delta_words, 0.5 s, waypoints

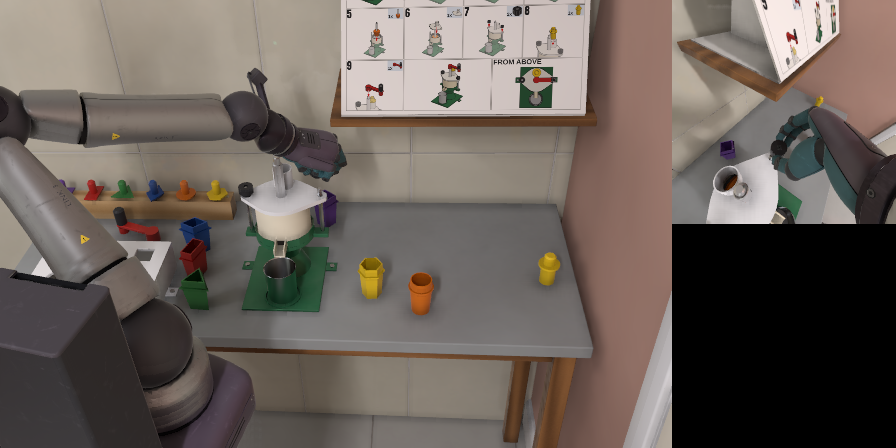R -72 702 1085, -6 90 44, 99 -1 14, 21, tips 15 28 124, 23 65 125, 6 62 125, -10 43 56, -22 42 51. Base. Camera 952, -3 61 79, 100 5 0

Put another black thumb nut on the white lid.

R down 24 away 11 tipnear 2 ccw 7 close 15t501513497i499493498m500493497r500500500l501500500
